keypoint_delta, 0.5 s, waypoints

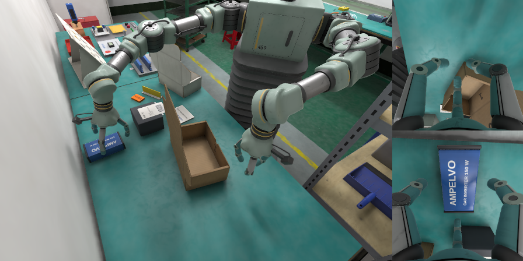R -327 598 518, -15 99 -9, -4 8 100, 123, tips 0 -70 147, 60 35 147, -60 35 147. L 182 526 358, 0 100 0, -29 0 -96, 40, tips 0 28 147, 24 -14 147, -24 -14 146. Base. Camera 655, 2 72 69, 100 -3 0

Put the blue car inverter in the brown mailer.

R500534499500499494499500503t500500500i500500500m500500500 L500500500t500500500i500500500m500500500 B500500500
